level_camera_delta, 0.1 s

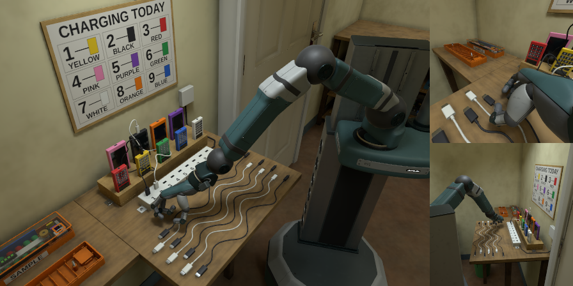R -133 727 608, -19 83 -53, -95 -1 32, 17, tips 17 25 107, 17 70 107, 7 44 74. Base. Camera 749, 0 59 81, 100 0 0

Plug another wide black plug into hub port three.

R495513485499499500501t500500500i500500500m500500500 B500500500
